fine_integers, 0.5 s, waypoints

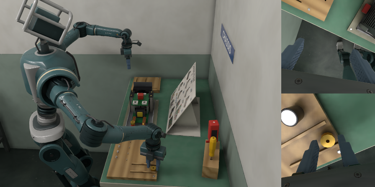R 390 -451 27, -1 0 -100, 73 -68 -1, 35. L 524 298 214, 0 0 -100, -24 -97 0, 84. Base. Camera 44 -1335 995, 28 81 -51, 94 -35 -4
38973,-45080,2698,-28761,-12505,163,3517,52384,29776,21447,31170,-3780,41,8433,0,0,0

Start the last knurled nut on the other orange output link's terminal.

38979,-45105,1467,-28718,-12627,153,3517,52361,29754,21507,31169,-3779,42,8433,41,3,4
